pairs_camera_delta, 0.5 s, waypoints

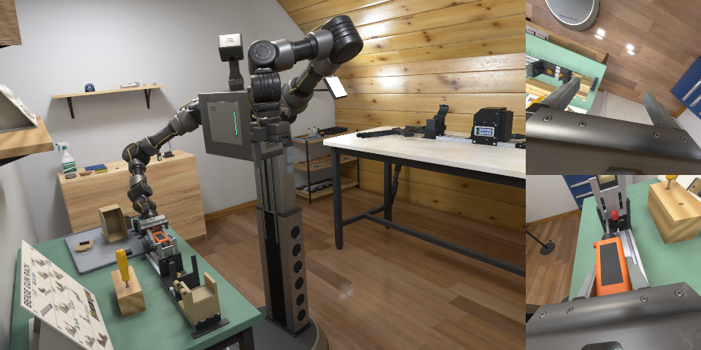R -394 265 1418, 51 64 -58, -84 22 -49, 42. L 27 -23 984, 9 96 27, 66 14 -74, 110. Base. Camera 1527, -9 -96 -27

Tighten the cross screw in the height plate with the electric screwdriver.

R: position x=+3 y=-1 z=-3 rotation rx=-0.4 ry=+0.0 rz=-0.3 grip=-10 | L: position x=+1 y=+1 z=-1 | base forward=+0 left=+0 turn_left=+0.0
